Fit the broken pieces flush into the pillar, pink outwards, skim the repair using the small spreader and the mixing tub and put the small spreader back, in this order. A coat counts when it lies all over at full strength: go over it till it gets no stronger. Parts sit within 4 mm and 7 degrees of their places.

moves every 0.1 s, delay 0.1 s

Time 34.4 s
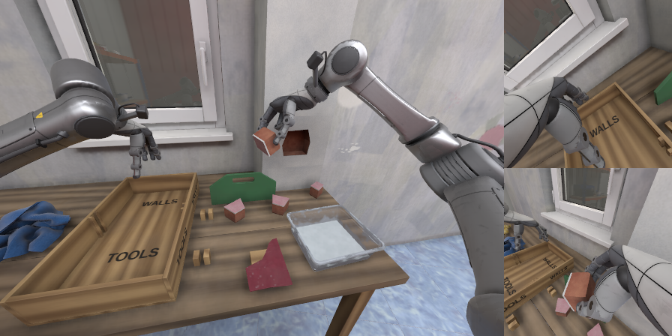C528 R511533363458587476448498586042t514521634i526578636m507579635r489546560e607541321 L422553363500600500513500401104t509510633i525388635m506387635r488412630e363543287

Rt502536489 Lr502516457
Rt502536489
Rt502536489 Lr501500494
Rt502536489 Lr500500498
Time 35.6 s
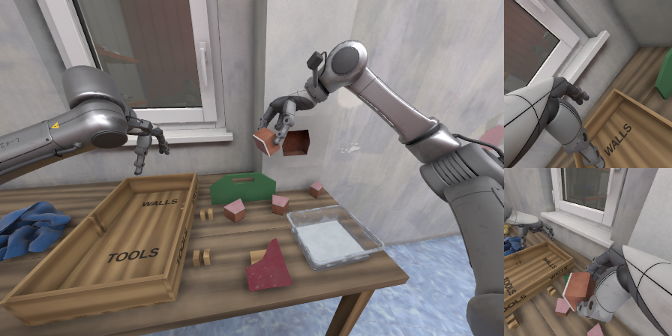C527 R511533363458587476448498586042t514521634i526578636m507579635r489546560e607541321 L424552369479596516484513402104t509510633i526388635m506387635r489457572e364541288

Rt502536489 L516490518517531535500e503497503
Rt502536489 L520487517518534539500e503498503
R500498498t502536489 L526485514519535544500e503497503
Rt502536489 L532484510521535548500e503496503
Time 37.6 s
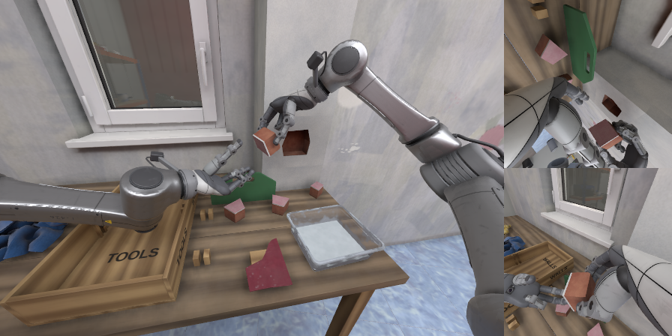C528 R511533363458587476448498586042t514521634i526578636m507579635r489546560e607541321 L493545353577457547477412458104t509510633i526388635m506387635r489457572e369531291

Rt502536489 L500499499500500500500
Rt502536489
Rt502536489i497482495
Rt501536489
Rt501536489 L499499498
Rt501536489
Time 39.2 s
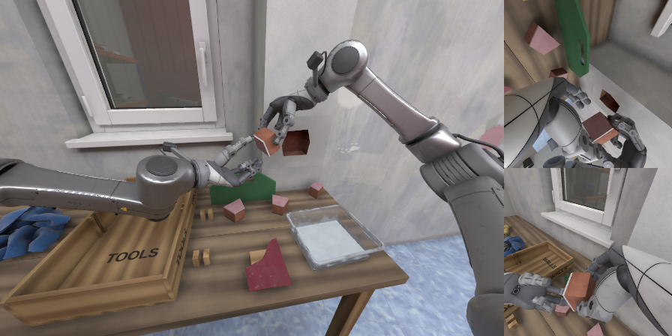C528 R511533363458587476448498586042t514521634i525578635m507579635r489546560e607541321 L500540356578457546477412458078t511495634i526402635m506401635r489457572e375527295

Rt500536489 L512492506t500499500m501500500
Rt500536489 L511493505t500490500i500504500m500504500r500500498
Rt500536489 L506495503t500499500i500501500m500502500r500500499
Rt500536489 Lt500495500i500502500m500503500
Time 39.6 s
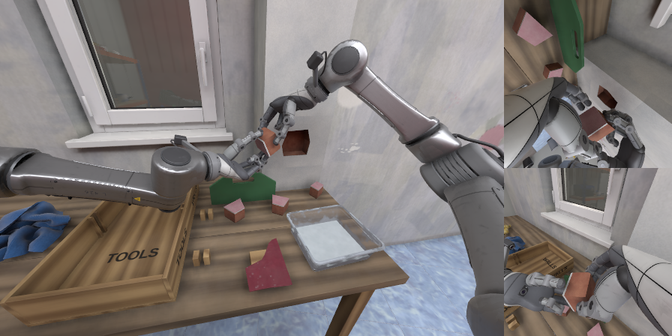C528 R511533363458587476448498586042t514521634i525578635m507579635r489546560e607541321 L505538359578457546477412458067t512489634i526407636m507406635r489457571e380524299

Rt500536489 Lt500502500r500500501
Rt500536489
Rt500536489 Lt500502500
Rt500536489 Lt500501500
Rt500536489 Lt501496500i500503500m500504500
Rt500536489 Li500504500m500505500
Rt500536489 Lt501496500i500505500m500505500
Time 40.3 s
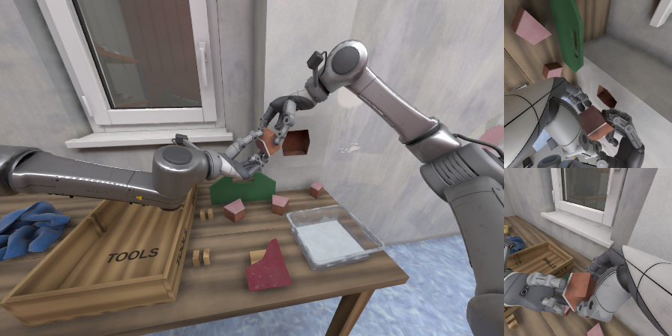C528 R511533363458587476448498586042t514521634i525578635m507579635r489546560e607541321 L506537359578457546477412458067t512490634i526407636m507408635r489457572e381524299

Rt500536489 Lt501496500i500505500m500505500
Rt499536489 Lt501496500i500505500m500505500
Rt499536489 Lt501496500i500505500m500505500
Rt499536489 Lt501496500i500505500m500505500
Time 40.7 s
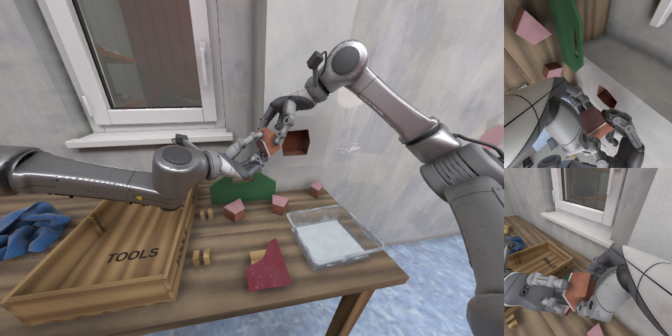C528 R511533363458587476448498586042t514521634i525578635m507579635r489546560e607541321 L506537359578457546477412458054t513484634i526414636m507415635r489457572e381524299

Rt499536489i499482496 Lt501496500i500505500m500505500
Rt499536489 Lt501496500i500506500m500500499
Rt499536489 Lt501496500i500506500m500499500
Rt499536489 Lt500501500i500501500m500501500
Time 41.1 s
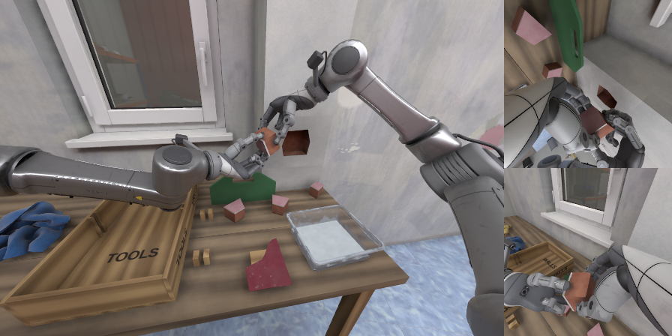C528 R511533363458587476448498585042t514521634i526578636m507579635r489546560e607541321 L505537359578457546477412458045t514480634i526420636m507419636r489457572e381524299

Rt499536489 Lt501487497i499507498m500509498r500500498
Rt499536489 Lt502473493i498514496m499515496r500500497
Rt499536489 Lt503465489i498519495m499518494r500500497
Rt499536489 Lt503467490r500500497
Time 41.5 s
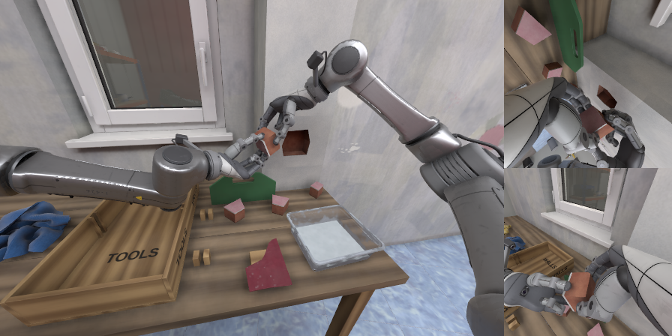C528 R511533363458587476448498585042t514521634i526578636m507579635r489546560e607541321 L506537359578457546477412458041t514477633i526421635m507420635r489457569e381524299

Rt499536489 Lt503466490i498519496r500500497
Rt499536489 Lt503467490r500500497
Rt499536489 Lt503467489m500518494r500500497
Rt499534490i498483495m500483494 Lt503467489i498519495r500499497
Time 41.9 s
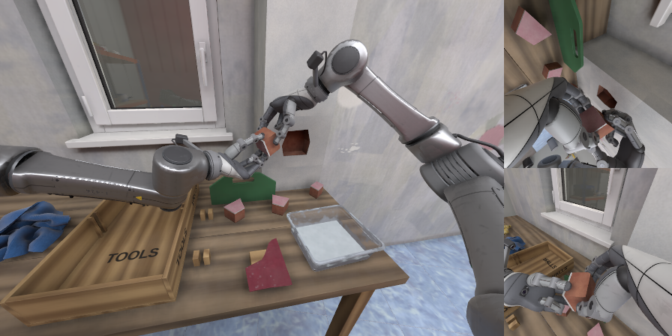C528 R511533363458587476448498586042t514521634i526578636m507579635r489546560e607541321 L506537359578457546477412458040t514477634i526421636m506420635r489456566e381524299

Rt499517497i499492499m500492498 Lt503467489r500499497
Rt500499500i500500501m499500500 Lt502467489r500499497
Ri500501500m499501500 Lt502467489
Lt502467489r500499498
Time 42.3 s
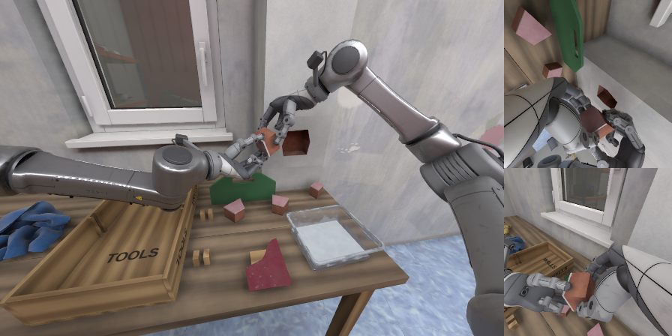C528 R511533363458587476448498586045t513519634i526579636m507580635r489546560e607541321 L506537359578457546477412458040t514477634i526421636m507420635r489455562e381524299

Rt500500499i500501500m500501500 Lt502467489
Rt500499500i500502500m500501500 Lt502467489r500498499
Rt499496500i500506500m500505500r500499501 Lt502467489
Rt499494500i500508499m500508500r500498505 Lt502467489
Rt499493500i500509500m500510500r500499507 Lt502467489
Ri499507500r500500507 Lt502467489
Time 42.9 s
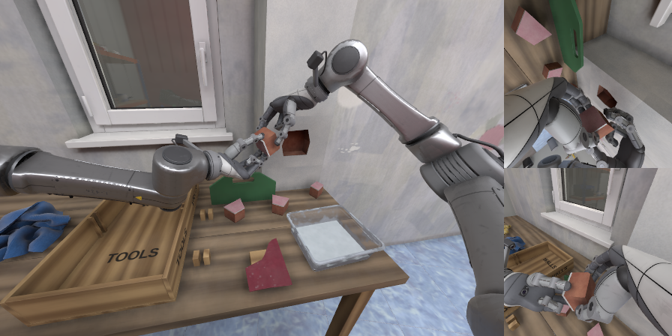C528 R511533363458587476448498586054t513515634i526585636m507585636r489545561e607541321 L505537359578457546477412458040t514477634i526421636m507420635r489453560e381524299

Rr500499506 Lt502467489
Rm500501500r500499504 Lt502467489
R503493500r500499503 Lt502467489
R508483503 Lt502467489
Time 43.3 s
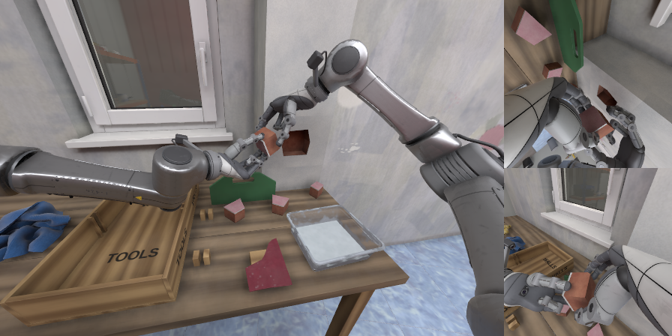C528 R511533363458587476448498586066t512510634i525592636m507592635r489544570e607541321 L505537359578457546477412458040t514477634i526421636m507420635r489453560e381524299

R514477505 Lt502467489
R520477505500502499500 Lt502467489
R530485503499505496500 L503500499499497500500t502467489
R541497499499508492500 L508503500497493500500t502467489
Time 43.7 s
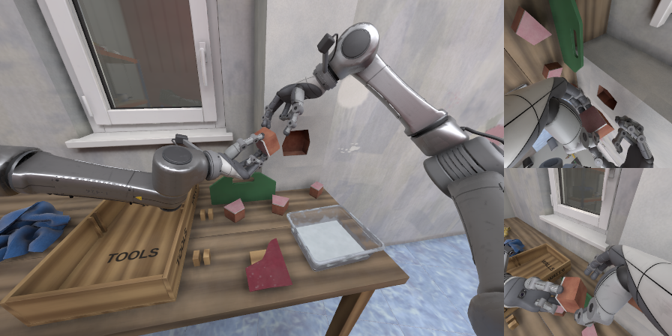C528 R517525365458587476449499586066t512510634i525592636m507592635r489544571e607537320 L505537359578457546477412458040t514477634i526421636m507420635r489453560e381524299

R549506497500510491500 L514505502494489499500t502467489
R552509496500511490500 L519507504493485499500t502467490
R552510496500512490500 L521508505492483499500t502467490
R551510496500512490500 L521509505491482499500t502467489
